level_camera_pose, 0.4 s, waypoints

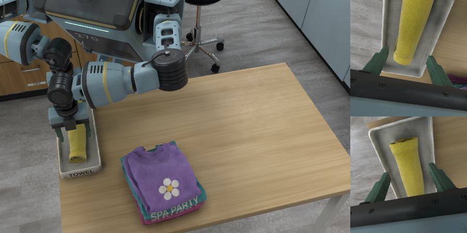R -354 956 922, 1 100 0, 97 -1 25, 76. L -312 955 762, 0 100 0, 97 0 24, 75. Base. Camera 1828, 1 75 66, 100 -1 0
R412739481501600500597499525076 L422739441500600500597500524075 B500500500

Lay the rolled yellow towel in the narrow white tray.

R408724482501600500597499525088 L425724445500600500597500524088
